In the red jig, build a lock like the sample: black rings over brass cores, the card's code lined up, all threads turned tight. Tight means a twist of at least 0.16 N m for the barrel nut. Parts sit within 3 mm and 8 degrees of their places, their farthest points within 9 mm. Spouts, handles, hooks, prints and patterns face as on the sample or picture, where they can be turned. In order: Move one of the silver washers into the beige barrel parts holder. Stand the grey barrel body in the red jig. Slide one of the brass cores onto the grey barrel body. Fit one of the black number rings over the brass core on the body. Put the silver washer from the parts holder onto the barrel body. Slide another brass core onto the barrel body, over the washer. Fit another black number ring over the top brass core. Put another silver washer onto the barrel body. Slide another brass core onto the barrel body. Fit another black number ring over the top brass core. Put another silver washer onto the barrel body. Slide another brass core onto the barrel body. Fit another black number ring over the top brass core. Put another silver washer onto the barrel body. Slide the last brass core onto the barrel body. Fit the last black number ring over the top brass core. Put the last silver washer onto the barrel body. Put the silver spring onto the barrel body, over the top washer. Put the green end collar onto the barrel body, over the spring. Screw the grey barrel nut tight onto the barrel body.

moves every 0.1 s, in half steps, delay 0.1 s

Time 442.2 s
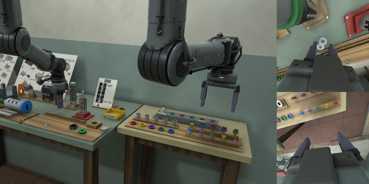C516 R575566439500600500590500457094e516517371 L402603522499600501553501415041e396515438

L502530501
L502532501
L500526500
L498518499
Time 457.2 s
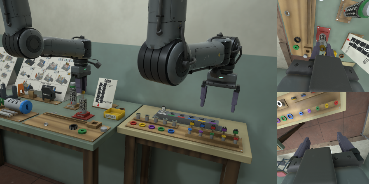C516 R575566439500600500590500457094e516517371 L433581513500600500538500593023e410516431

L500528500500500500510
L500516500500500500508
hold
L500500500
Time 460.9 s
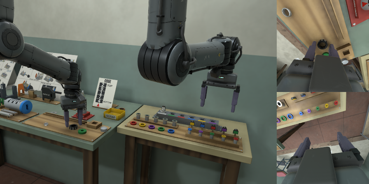C516 R575566439500600500590500457094e516517371 L434607474500600500589500546045e409513398

L500508500
hold
L500500500
L500500500500500500460
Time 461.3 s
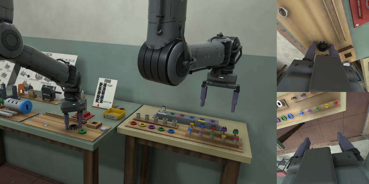C516 R575566439500600500590500457094e516517371 L434610474500600500589500546045e408513399

L500500500500500500460
L500500500500500500460
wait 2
L500500500500500500490
L500500500500500500490
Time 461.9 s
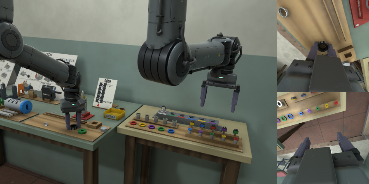C516 R575566439500600500590500457094e516517371 L434610474500600500589500546035e408513399

L500500500500500500490
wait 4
L500484500
L501464503
L499440511
L500422522500498500500
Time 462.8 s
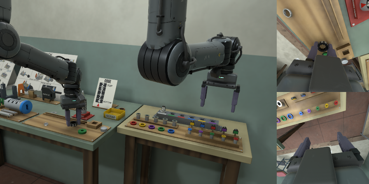C516 R575566439500600500590500457094e516517371 L434604475500600500589500546035e407513398

L502416539500494500500
L504418554500492500500
L505426565500494500500
L503436573498494499500
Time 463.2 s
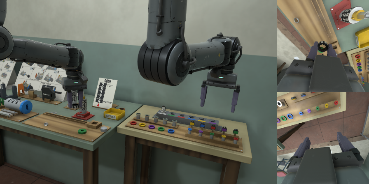C516 R575566439500600500590500457094e516517371 L434586484500600501587500550035e400515403

L504446581498494499500
L504456585500494500500
L503472578499494502500
L502484566
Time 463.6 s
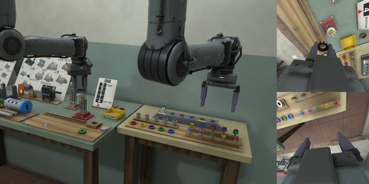C516 R575566439500600500590500457094e516517371 L435575502500600500584500554035e400517419

L502496548
L502502530
L500504513
L500502504
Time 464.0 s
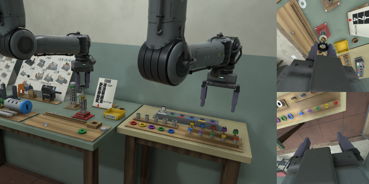C516 R575566439500600500590500457094e516517371 L435574512500600500584500555035e404517429

hold
hold
hold
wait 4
L500512500
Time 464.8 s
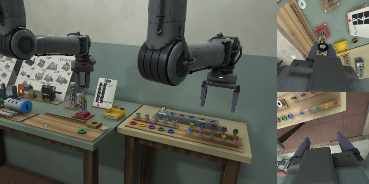C516 R575566439500600500590500457094e516517371 L435574512500600500584500555035e404517430

L500524500500502500500
L501528498
L500528500
L500530500
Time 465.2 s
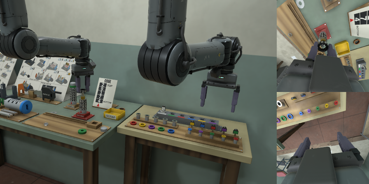C516 R575566439500600500590500457094e516517371 L435579512500600500584500554035e406517429

L500526500
L500518500
L499510502
L500506500
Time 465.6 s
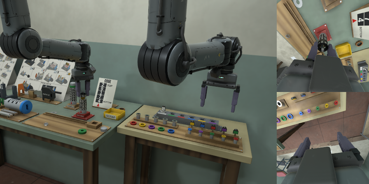C516 R575566439500600500590500457094e516517371 L435584512500600500584500554035e409516428

L500504500
hold
L500502500
hold
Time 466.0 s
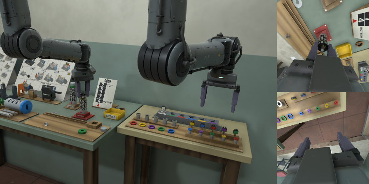C516 R575566439500600500590500457094e516517371 L435585512500600500584500554035e409516428

hold
L500508500
L500514500500500500510
L501510498
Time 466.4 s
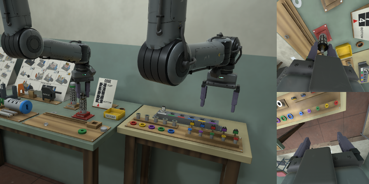C516 R575566439500600500590500457094e516517371 L435586512500600500584500554035e410516428

hold
hold
hold
hold
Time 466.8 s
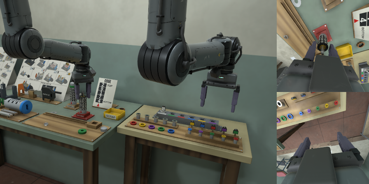C516 R575566439500600500590500457094e516517371 L436587512500600500584500554045e410516428

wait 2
L499484502
L496466503500502500500
L490460511500506500500
L478460520500512500500
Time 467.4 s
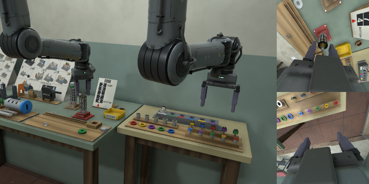C516 R575566439500600500590500457094e516517371 L435582512500600500585500553045e408516428

L451462534500528500500
L425470536500544500500
L409490528500552500500
L404512516500554500500
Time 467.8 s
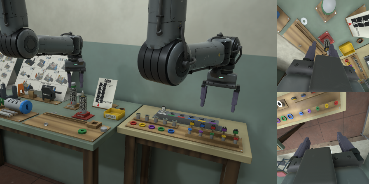C516 R575566439500600500590500457094e516517371 L422575519500600500595500530045e405516431

L408532504500554500500
L415550499500554500500
L432568497500554500500
L447578498500552500500
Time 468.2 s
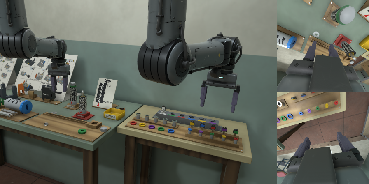C516 R575566439500600500590500457094e516517371 L402584520500600500599500488045e404516430

L463578497502540501500
L479570498502524501500
L491552500500512500500
L497532501
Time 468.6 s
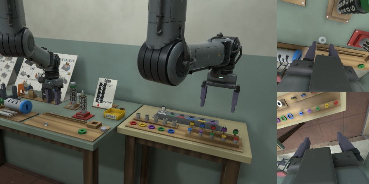C516 R575566439500600500590500457094e516517371 L396600520500600500593500462045e401516434

L500516500
L500506500
hold
hold
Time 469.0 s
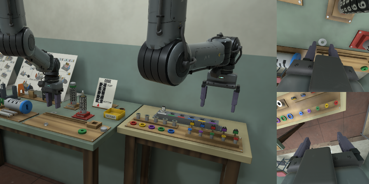C516 R575566439500600500590500457094e516517371 L396604520500600500592500462045e401516436

hold
hold
L499510497
L497522496502500501500
L497530496
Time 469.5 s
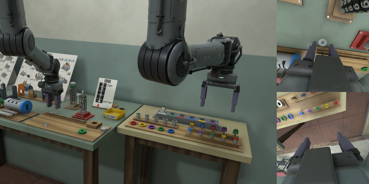C516 R575566439500600500590500457094e516517371 L395605520500600500592500462045e401516436

L498532499
L500526500
L500518500
hold
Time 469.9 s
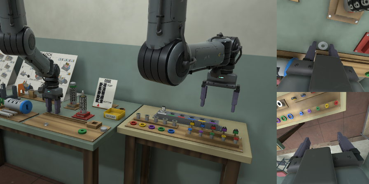C516 R575566439500600500590500457094e516517371 L395611519500600501592500462045e400515438

L500502500
L500502500500500500460
L500502500500500500460
L500502500500500500460
L500502500500500500462
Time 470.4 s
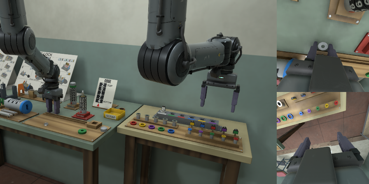C516 R575566439500600500590500457094e516517371 L395612519500600500592500462038e400515439

hold
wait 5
L501484498
L504462497
L515434497
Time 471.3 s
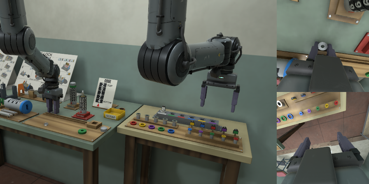C516 R575566439500600500590500457094e516517371 L395610519500600500592500462032e400515438

L530414495
L545410491
L557414489
L569420488
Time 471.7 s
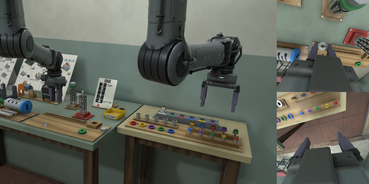C516 R575566439500600500590500457094e516517371 L401593518500600501592500462032e403517430

L577428486
L584434485
L586442486
L581456487
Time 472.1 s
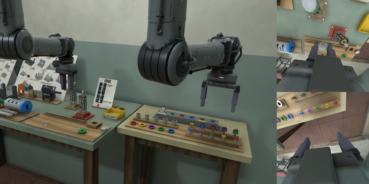C516 R575566439500600500590500457094e516517371 L418576515500600501592500462032e404517425

L571470489
L552482491
L533492492
L517498497
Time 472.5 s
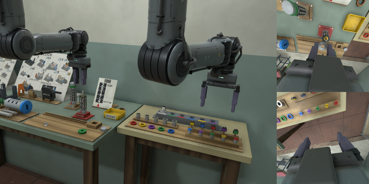C516 R575566439500600500590500457094e516517371 L433569512500600500592500462032e404517426

L507500499
hold
hold
hold
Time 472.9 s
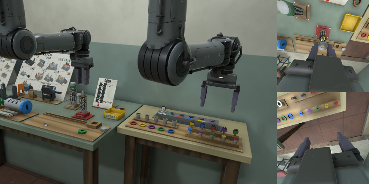C516 R575566439500600500590500457094e516517371 L435569512500600500592500462032e405517426

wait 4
L500514500
L499526502
L500530500
L500528500
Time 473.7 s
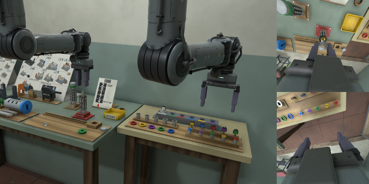C516 R575566439500600500590500457094e516517371 L435572512500600500592500462032e405517426

L500530500
L500528500
L500520500
L500510500
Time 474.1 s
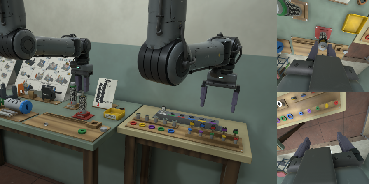C516 R575566439500600500590500457094e516517371 L435578512500600500592500462032e405517427

L500506500
hold
L500502500
hold
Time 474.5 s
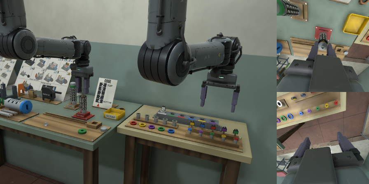C516 R575566439500600500590500457094e516517371 L435580512500600500592500462032e405517427

hold
hold
L500510500
L500520500
L500520500
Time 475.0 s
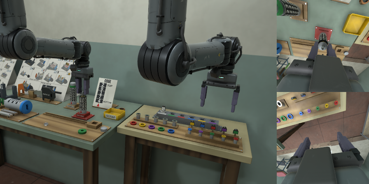C516 R575566439500600500590500457094e516517371 L435582512500600500592500462032e405517427

L500516500500500500510
L500510500
hold
hold
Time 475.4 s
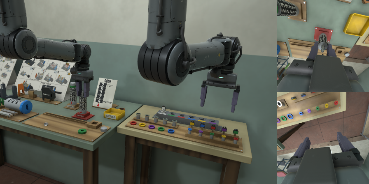C516 R575566439500600500590500457094e516517371 L435585512500600500592500462032e406517427

hold
hold
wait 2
L496488494
L489476486
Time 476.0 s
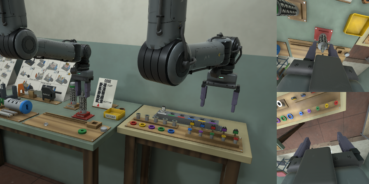C516 R575566439500600500590500457094e516517371 L435584512500600500592500462042e406517427

L472474463
L451480441500498500486
L434492428500494500500
L427502427500494500500
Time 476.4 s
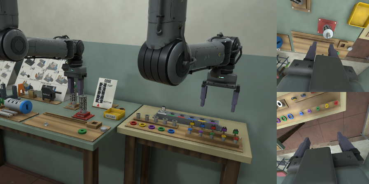C516 R575566439500600500590500457094e516517371 L427579502500600500593500463042e402517418

L426514429500494500500
L426528430499494502500
L429546437499494502500
L437560448500496500500
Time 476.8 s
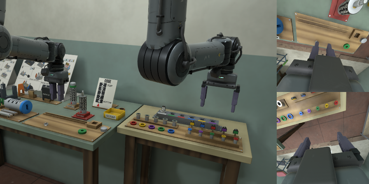C516 R575566439500600500590500457094e516517371 L411584486500600500595500467028e401514399

L457568462500496500500
L474566476
L486552488
L495534497
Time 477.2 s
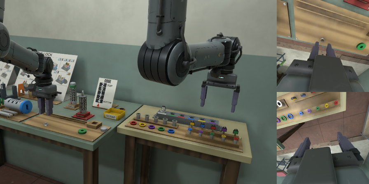C516 R575566439500600500590500457094e516517371 L402597479500600500595500470028e403512393

L499516502
hold
L500500500
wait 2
L502510501
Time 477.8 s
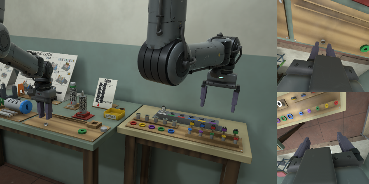C516 R575566439500600500590500457094e516517371 L402601479500600500595500470028e403512395

L502522501
L500530500
L500532500500498500500
L500526500
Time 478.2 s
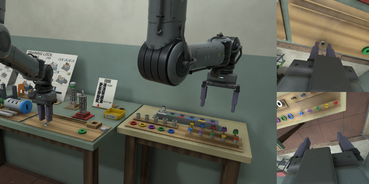C516 R575566439500600500590500457094e516517371 L402606479500600500595500470028e403513396

L500518500
hold
L500502500
L500500500500500500472
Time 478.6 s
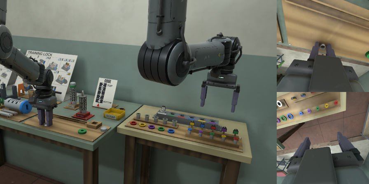C516 R575566439500600500590500457094e516517371 L402610479500600500596500470028e402513398

hold
hold
hold
hold
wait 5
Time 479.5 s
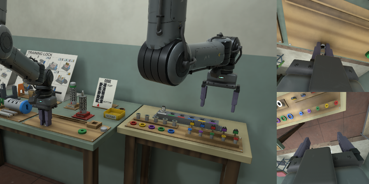C516 R575566439500600500590500457094e516517371 L402610479500600500596500470018e402513398

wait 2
L502482501
L505458503
L515434514
L527418527
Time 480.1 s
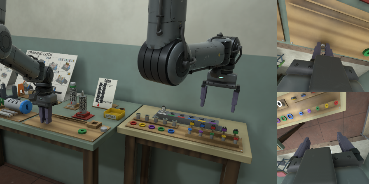C516 R575566439500600500590500457094e516517371 L402605479500600500596500470018e403513396

L542414542
L551422553
L559430560
L562438563
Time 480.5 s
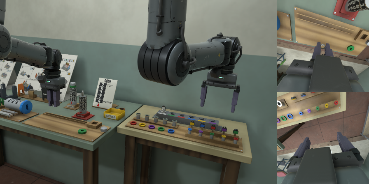C516 R575566439500600500590500457094e516517371 L411587488500600500596500471018e401514399

L567446566
L568452569
L562464563
L555476555
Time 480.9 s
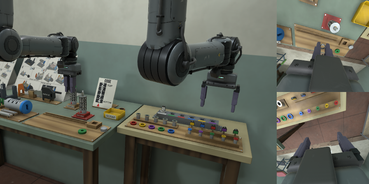C516 R575566439500600500590500457094e516517371 L425575502500600500596501471018e401517415

L541486539
L526494524
L512500511
L503500504
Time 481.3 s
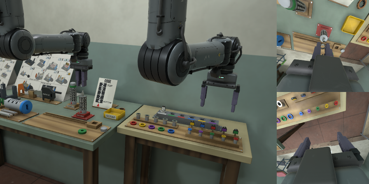C516 R575566439500600500590500457094e516517371 L435571512500600500596500470018e404517426

hold
hold
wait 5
L500514500495500502500
L500530500491500504500
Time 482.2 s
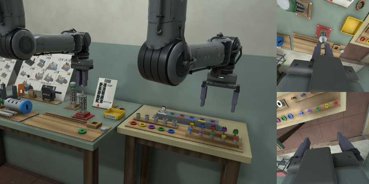C516 R575566439500600500590500457094e516517371 L435571512500600500596500470018e404517427

L502534501494500504500
L500532500
L500524500
L500514500500500500500
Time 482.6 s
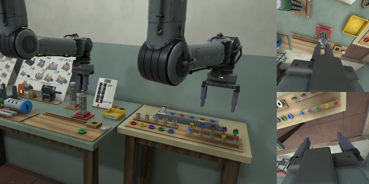C516 R575566439500600500590500457094e516517371 L435578512498600496596501470018e406517429

hold
hold
hold
L500510500
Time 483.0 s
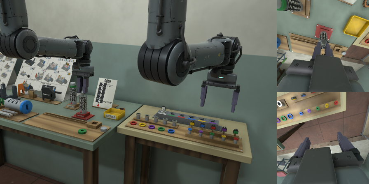C516 R575566439500600500590500457094e516517371 L435580512498600496596501470018e406517430

L500518500
L500518500
L500514500500500500510
L500510500
